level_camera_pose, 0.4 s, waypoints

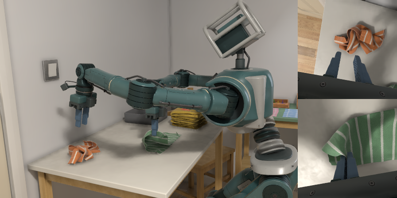R 13 391 1248, -4 100 -9, 39 10 92, 2. L -280 297 1116, -18 98 8, 44 1 90, 29. Base. Camera 1237, -1 19 98, 100 4 0
R503598562496600491539510592002 L430574529482598508544501590029 B500500500

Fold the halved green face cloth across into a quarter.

R502602559497600495539506592000
